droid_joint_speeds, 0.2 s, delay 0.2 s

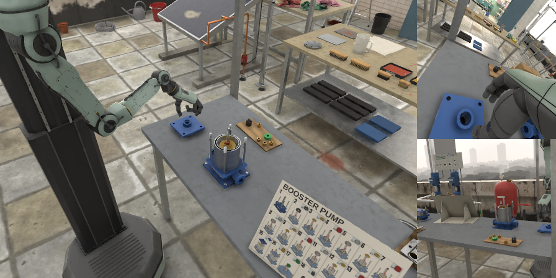R joints -100 14 91 -22 -76 40, 39 584 124, -3 1 -100, 50 86 -1, 64, tips 20 15 149, 30 98 150, 8 98 150, -13 49 79. Torso joints 822. Base. Camera 1076 -191 1049, -57 50 -65, 66 75 0

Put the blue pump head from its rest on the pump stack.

[-0.05, 0.04, -0.09, -0.07, -0.03, 0.14, 0.44, 0.000, 0.000, 0.000, 0.000, 0.000, 0.000, 0.000, 0.000, 0.000, 0.000, 0.000, 0.000, 0.000, 0.000, 0.000, 0.00]
